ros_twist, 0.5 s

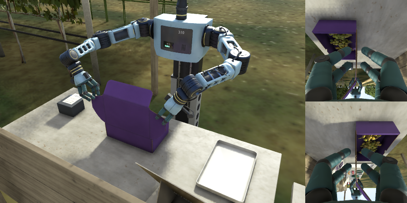R 596 -234 242, 0 53 -85, -100 -1 -1, 20, tips 19 -18 131, 19 18 131, -19 18 131, -19 -18 131. L 592 162 242, 1 -53 -85, 100 1 1, 19, tips 19 18 131, 19 -18 131, -19 -18 131, -19 18 131. Base. Camera 1341 543 856, -73 -42 -53, -49 87 -1

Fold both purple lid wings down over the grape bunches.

right_twist: {linear: {x: 0.001, y: 0.016, z: -0.025}, angular: {x: 0.00, y: 0.00, z: 0.00}}
right_gripper: {position: 0.007}
right_thumb: {thumb_x: 0.000, thumb_y: 0.013, thumb_z: 0.000}
right_index: {index_x: 0.000, index_y: -0.011, index_z: 0.001}
right_middle: {middle_x: 0.000, middle_y: -0.012, middle_z: 0.000}
right_ring: {ring_x: 0.000, ring_y: 0.012, ring_z: -0.001}
left_twist: {linear: {x: 0.000, y: -0.015, z: -0.025}, angular: {x: 0.00, y: 0.00, z: 0.00}}
left_gripper: {position: 0.008}
left_thumb: {thumb_x: 0.000, thumb_y: -0.013, thumb_z: -0.001}
left_index: {index_x: 0.000, index_y: 0.011, index_z: 0.000}
left_middle: {middle_x: 0.000, middle_y: 0.011, middle_z: 0.000}
left_ring: {ring_x: 0.000, ring_y: -0.010, ring_z: 0.000}
cmd_vel: {linear: {x: 0.000, y: 0.000}, angular: {z: 0.000}}
